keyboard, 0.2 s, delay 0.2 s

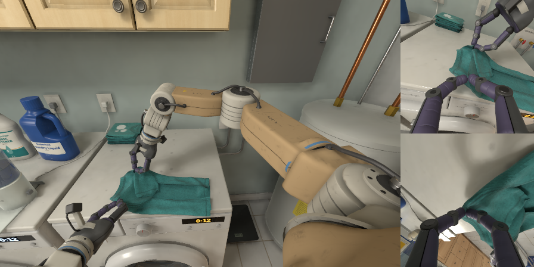R -236 423 438, -46 89 0, 69 36 -63, 0, tips 0 -10 144, 0 5 143. L -248 426 293, -2 38 93, 95 -29 14, 0, tips 0 10 144, 0 -7 144. Base. Head -45 31. Camera 499, 0 52 85, 100 0 0

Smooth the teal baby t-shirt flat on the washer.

R> d6 r9 i3 q4 j1 L> d6 r9 s1 e2 j5
